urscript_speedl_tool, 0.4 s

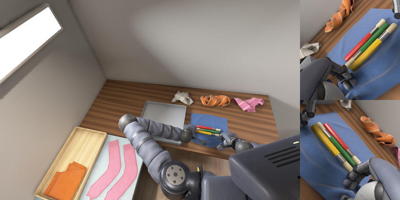R 337 958 362, 0 100 1, -2 -1 100, 17, tips 15 31 124, 24 63 126, 6 63 125, -10 40 66, -21 39 59. L 149 958 419, 0 100 1, -48 1 -88, 19, tips 15 -30 124, 24 -63 126, 7 -64 125, -9 -41 66, -21 -39 59. Base. Camera 972, -11 78 61, 99 14 0

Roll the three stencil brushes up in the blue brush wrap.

speedl(in_tool([0.000, 0.005, -0.004, 0.00, 0.00, 0.00]), a=5) # right
rq_move(255) # right
set_thumb([0.007, 0.064, -0.026]) # right
set_index([-0.007, -0.034, -0.009]) # right
set_middle([-0.002, -0.032, -0.012]) # right
set_ring([0.000, 0.000, -0.012]) # right
set_little([0.002, 0.003, -0.011]) # right
speedl(in_tool([0.001, -0.005, -0.005, 0.00, 0.00, 0.00]), a=5) # left
rq_move(255) # left
set_thumb([0.008, -0.085, -0.035]) # left
set_index([-0.007, 0.042, -0.015]) # left
set_middle([-0.005, 0.038, -0.018]) # left
set_ring([-0.002, 0.000, -0.007]) # left
set_little([-0.001, 0.000, -0.008]) # left
set_base([0.000, 0.000, 0.000])
